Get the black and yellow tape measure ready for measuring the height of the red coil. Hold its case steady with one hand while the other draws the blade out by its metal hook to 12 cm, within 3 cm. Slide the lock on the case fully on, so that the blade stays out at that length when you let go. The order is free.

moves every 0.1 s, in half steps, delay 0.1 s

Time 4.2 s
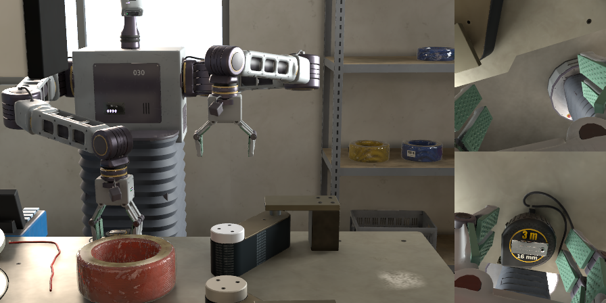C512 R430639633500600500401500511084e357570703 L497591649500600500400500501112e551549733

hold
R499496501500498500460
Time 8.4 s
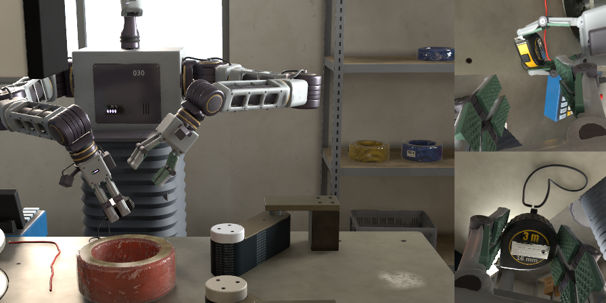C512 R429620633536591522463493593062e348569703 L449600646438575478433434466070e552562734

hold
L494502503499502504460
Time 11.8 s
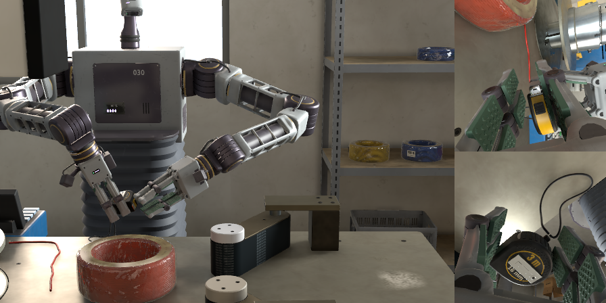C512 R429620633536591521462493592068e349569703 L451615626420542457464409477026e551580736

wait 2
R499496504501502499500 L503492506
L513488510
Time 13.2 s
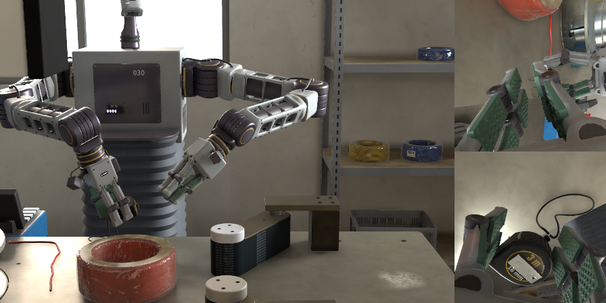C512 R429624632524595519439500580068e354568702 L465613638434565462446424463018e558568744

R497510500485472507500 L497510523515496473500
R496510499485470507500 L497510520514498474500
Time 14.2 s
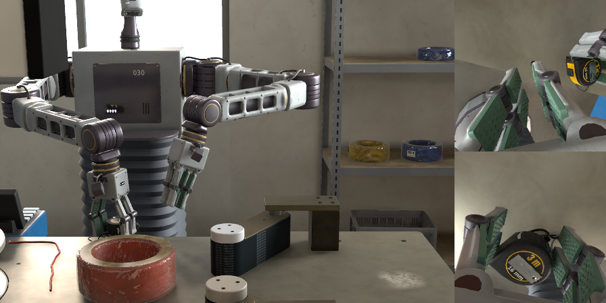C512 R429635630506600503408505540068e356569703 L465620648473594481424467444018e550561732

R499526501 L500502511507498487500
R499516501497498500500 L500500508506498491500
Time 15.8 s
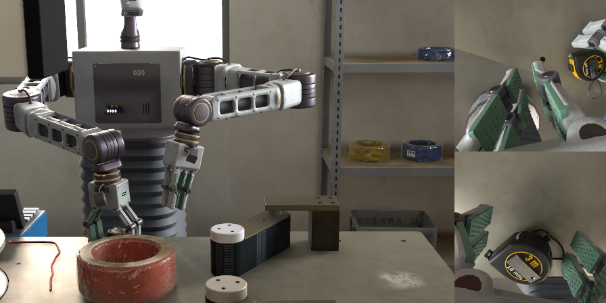C512 R429639630507600503410505542096e356571703 L464621649479597485423474441018e548560729

R494488509511528491500 L489504497
R496488510513530490500 L486504494
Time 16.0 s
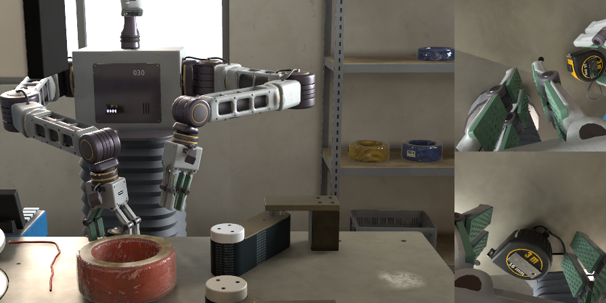C512 R429638631511599506414506551096e355571703 L463622648479597485423474441018e547561728

R496488510511530489500 L482506493
R494490509511530489500 L479506493
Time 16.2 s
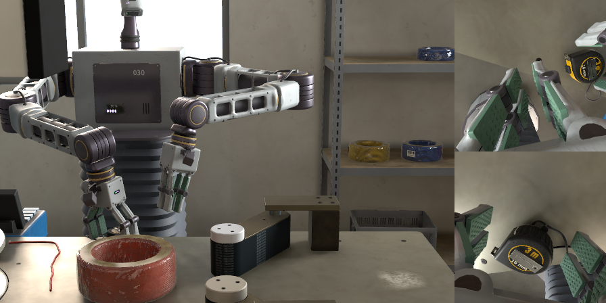C512 R428637632517598510423507563096e353572703 L461623647479597485423474441018e546561726

R496492510513532490500 L477508492
R496492510514532489500 L476508490
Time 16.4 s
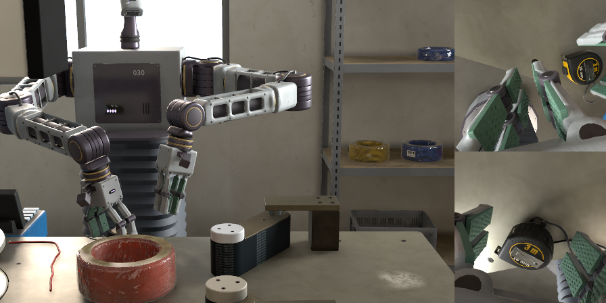C512 R428637632522597512432507573096e351573703 L459624646479597485423474441018e544562725

R497492509514530489500 L476510490
R496494507511528489500 L477508492
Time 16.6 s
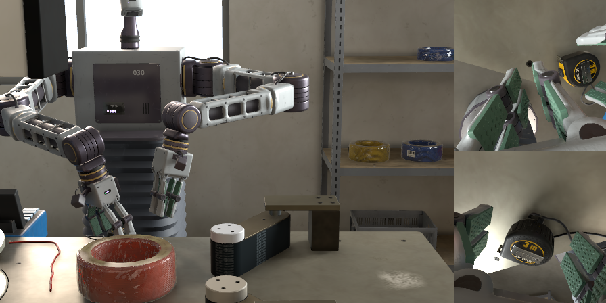C512 R428636633527595514440506580096e349574703 L456626644479597485423474441018e542562723

R497496509510528490500 L480506495
R496496510513530490494 L484504496
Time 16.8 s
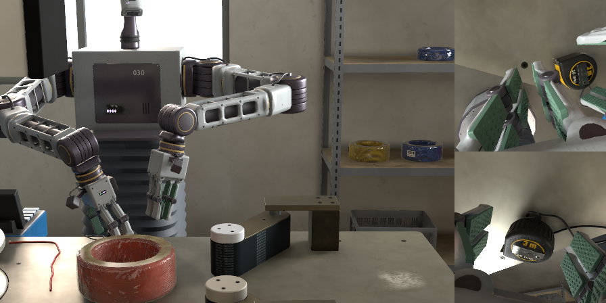C512 R428636633532594514449505586096e346575704 L455626644480597485423474441018e540563721

R496498510513528490500 L487502496
R496498507510524490500 L490502496e486498489
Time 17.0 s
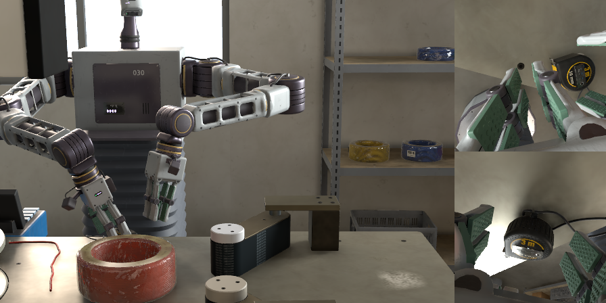C512 R427636634537592515459502591090e343577705 L453627643479597485423474441018e539563721

R497498506506518494500 L493500499
R499496504504512496500 L494498500
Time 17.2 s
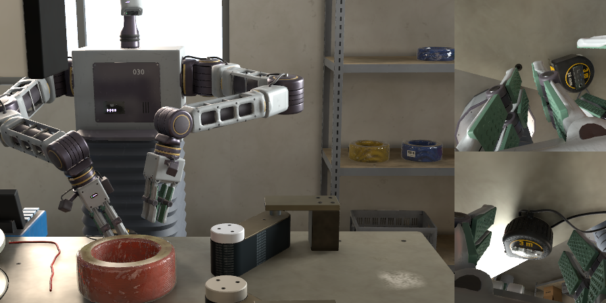C512 R427636634539591514463501593090e341576705 L453627643479597485423474441018e539562720

hold
hold
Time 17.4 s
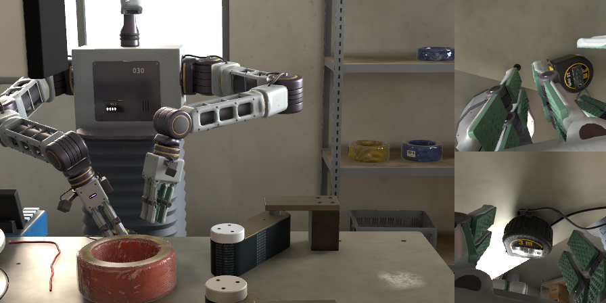C512 R427636634541590514466501594090e341577705 L453628643479597485423474441018e538562720

hold
R497496503500500500460
R499496504500500500460
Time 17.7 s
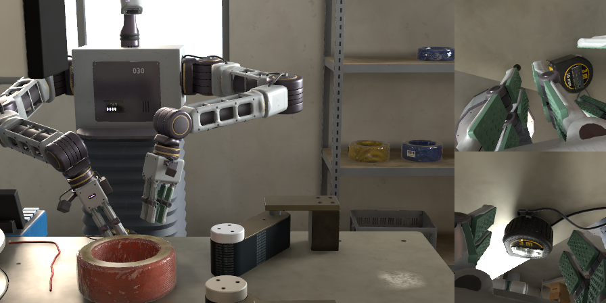C512 R427636634541590514466501594090e341577705 L453628643479597485423474441018e538562720

R497496503500500500460
R497496503500500500460
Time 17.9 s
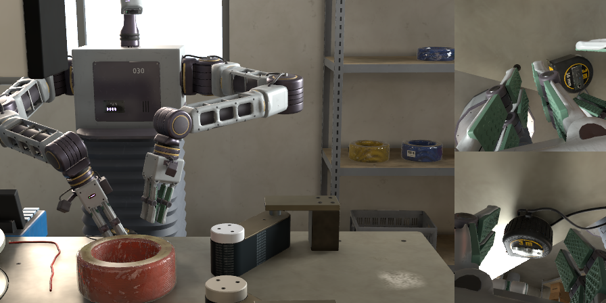C512 R427636635541590514466500594063e340577705 L453627643479597485423474441018e538562720

R497498503500500500490
R499498501500500500490
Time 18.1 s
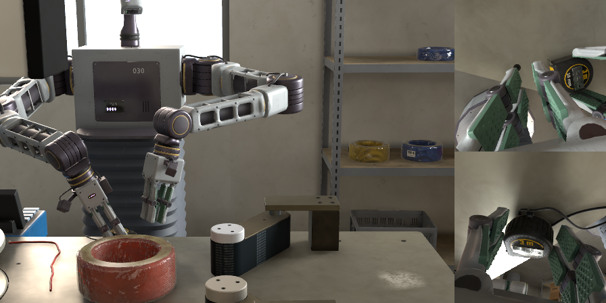C512 R427636635541590515466500594063e340577705 L453627643479597485423474441018e538562720

R499498501500500500490
hold
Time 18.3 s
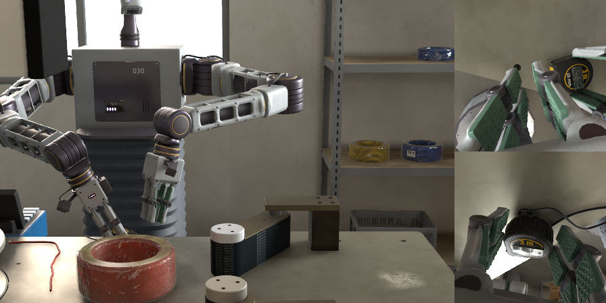C512 R427636635541590515466500594063e341577705 L453627643479597485423474441018e538562720

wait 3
R497496503500500497500 L499502496501502496500
R497496503501500496500 L500508486506502491500
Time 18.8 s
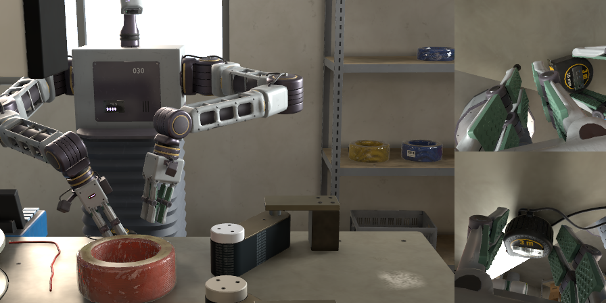C512 R427636635541590515466500594063e340577705 L453627643480597485423475441018e538562719

R497496500503500494500 L503516472511502486500
R497496500504500493500 L504524462515504479500
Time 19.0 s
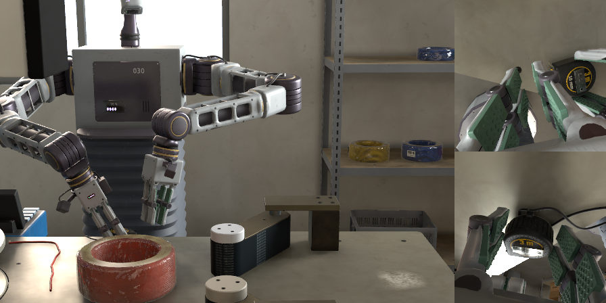C512 R427636635542589515466500594063e340578706 L453629640483598488422479441018e533563716

R496496501504500493500 L500528455517504477500
R497494503503500494500 L495528453515504479500
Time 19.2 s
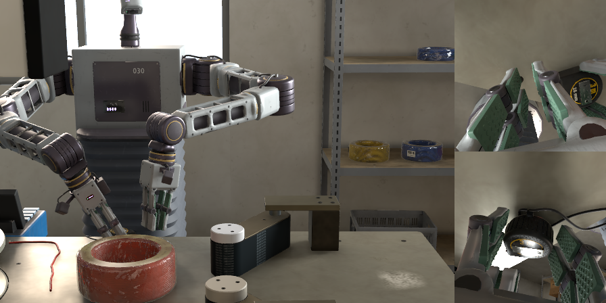C512 R427636634545588517466499594063e340578706 L454632635491599494419489442018e525563711

R497494503501500496500 L488518463508502486500
L483510478
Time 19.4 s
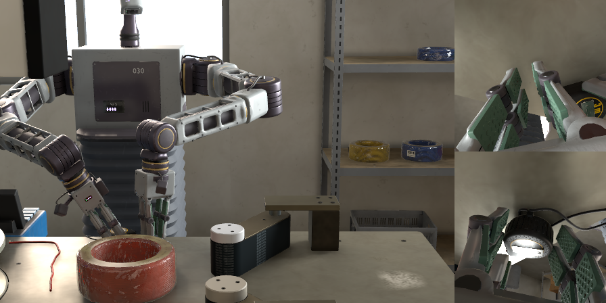C512 R427636634546587518465499594063e340579706 L453636630498600500418498442018e517564707

L489502489500500497500
L497498497499500499500
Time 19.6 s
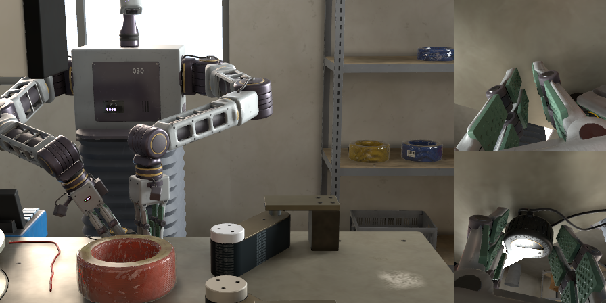C512 R427636634547587518465499594063e340579706 L451637628500600501418500442018e514564706

hold
hold
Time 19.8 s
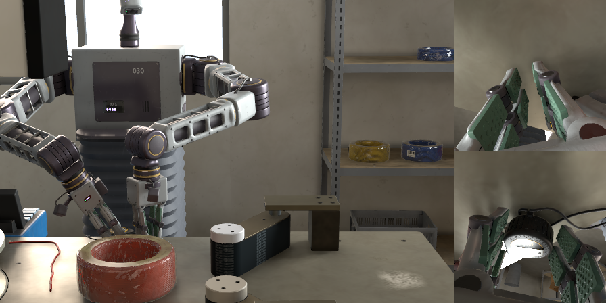C512 R427636634547587518466499594063e340579706 L451636628500600500418500442018e514564706

hold
hold
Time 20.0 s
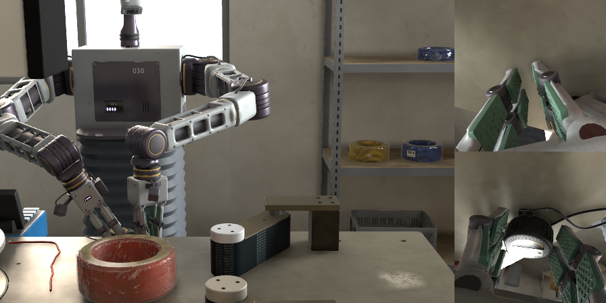C512 R427636634547587518466499594063e340579706 L451636628500600500418500442018e514564706

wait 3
L492500500
L483502500
L480500509
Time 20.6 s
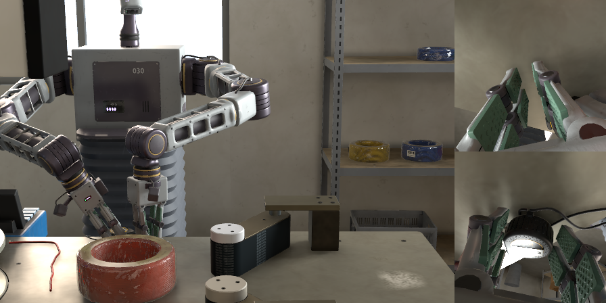C512 R427636634547587518465499594063e340579706 L450637627500600500418500442018e513564705

L485498516
L490496513
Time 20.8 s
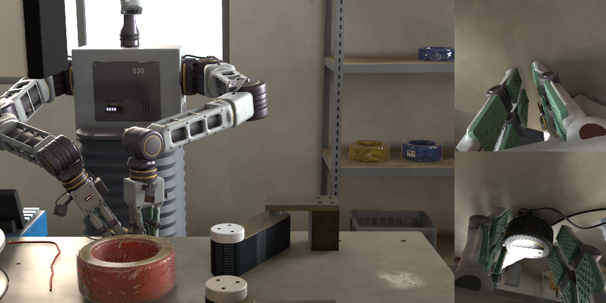C512 R427636634547587518465499594063e340579706 L448637628500600500418500442018e513564705

hold
L500496503499500501500
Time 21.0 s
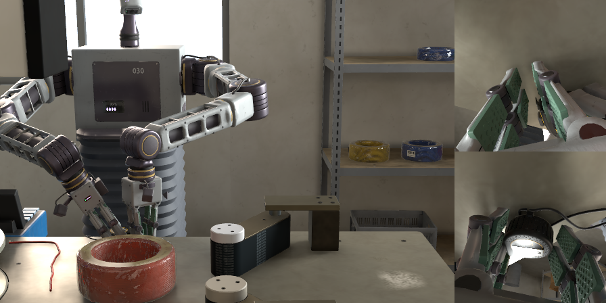C512 R427636634547587518465499594063e340579706 L448637629500600500418500442018e513564706

L500496503499500501482
hold
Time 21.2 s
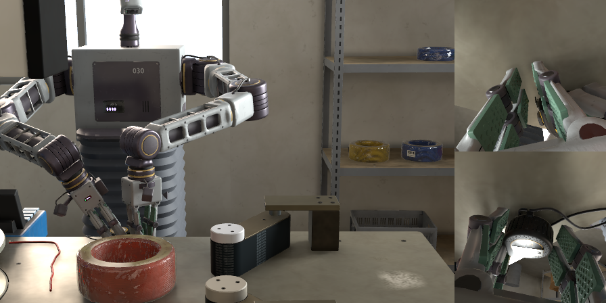C512 R427636634547587518466499594063e340579706 L448637629499600500418499442018e513564706

hold
hold
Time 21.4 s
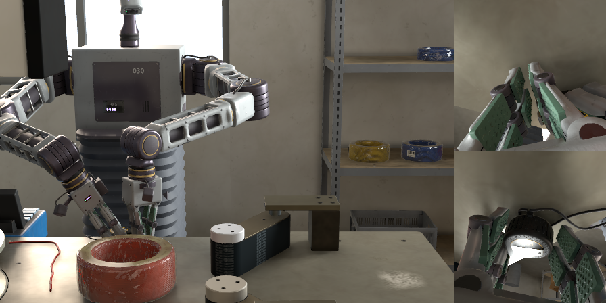C512 R427636634547587518465499594063e340579706 L447637629499600499418499442000e513564706

hold
hold
L510498510
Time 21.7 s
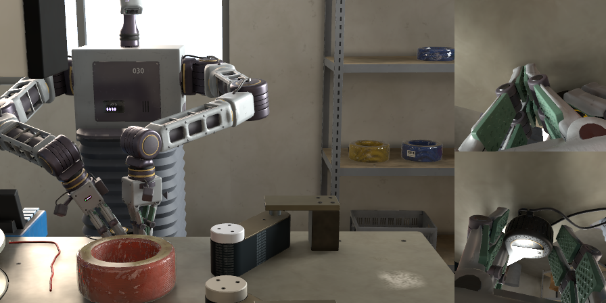C512 R427636634547587518465499594063e340579706 L447637629499600500418499442000e513564706

L523498520
L546498534
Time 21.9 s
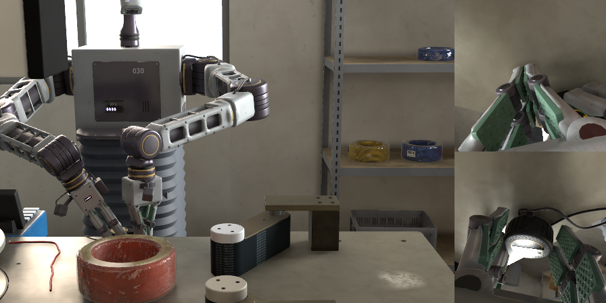C512 R427636635547586519465499594063e340579706 L448637630499600499419499442000e516564707

L561498543501500499500
L568498550
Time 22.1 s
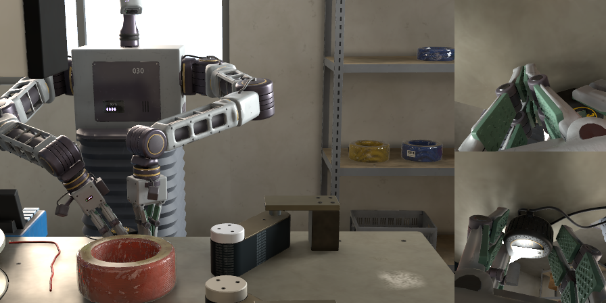C512 R427636635547586519465499594063e340579706 L453637634499600499419498442000e523564710

L568498550
L568498550
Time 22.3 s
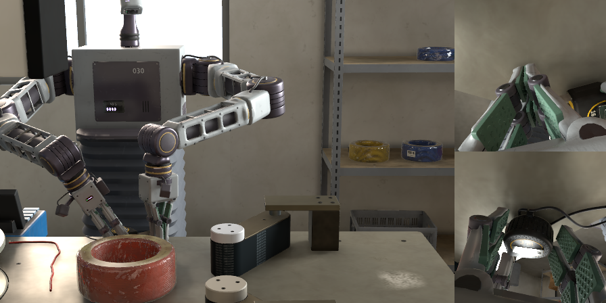C512 R428636635547586519465499594063e341579706 L460637638499600499419498442000e530563714

L565498547
L553500538
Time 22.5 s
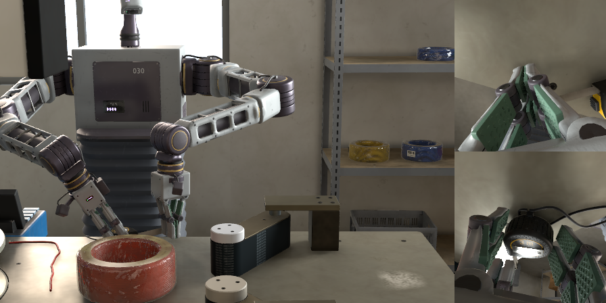C512 R428636635547586518465499594063e341579706 L467637643499600499419498442000e537563718

L537500528
L520500517
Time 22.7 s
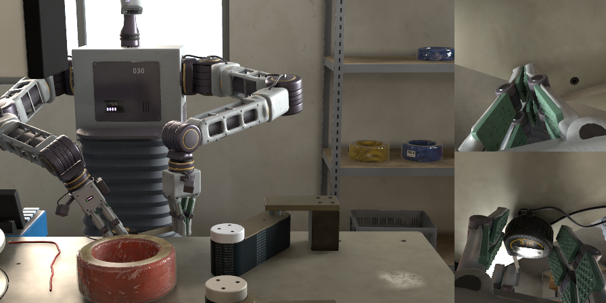C512 R428636635547587518465499594063e341579706 L472637647499600499419498442000e540563721

hold
L503498503
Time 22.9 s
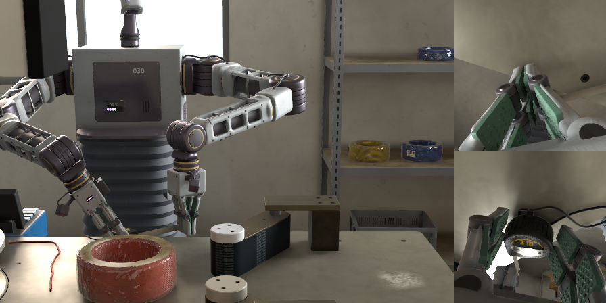C512 R428636635547587518465499594063e341579706 L473637647499600499419499442000e541563722

L503498503
L497496503500500500500
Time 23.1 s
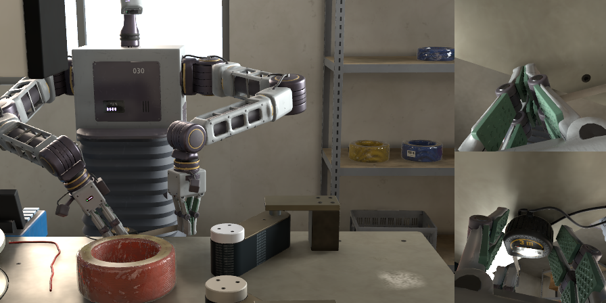C512 R428636635547587518465499594063e341579706 L473637647499600499419499442000e540563722

L499496504
hold
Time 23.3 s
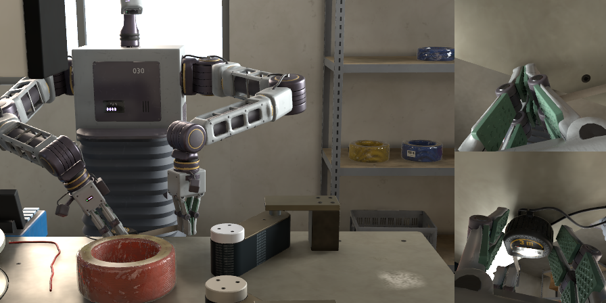C512 R427636635547587518465499594063e341579706 L472637647499600499419499442000e540563722

hold
L499496501500500500500
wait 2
